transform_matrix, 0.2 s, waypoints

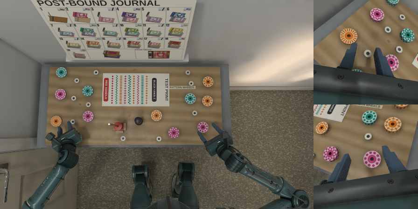R 432 -188 111, 63 35 -69, 48 -88 -1, 67. L 453 461 111, 63 36 -69, 50 -87 0, 37. Base. Camera 411 47 1185, 13 -1 -99, -1 -100 1
right matrix: 0.610 0.482 0.629 0.432 0.328 -0.876 0.353 -0.188 0.721 -0.008 -0.692 0.111; gripper: 0.067
left matrix: 0.600 0.498 0.626 0.453 0.348 -0.867 0.356 0.461 0.720 0.004 -0.694 0.111; gripper: 0.037
base: 0.000 0.000 0.000

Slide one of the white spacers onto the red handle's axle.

right matrix: 0.610 0.482 0.629 0.432 0.329 -0.876 0.352 -0.188 0.721 -0.008 -0.693 0.102
left matrix: 0.600 0.499 0.626 0.453 0.349 -0.867 0.357 0.461 0.720 0.004 -0.694 0.101
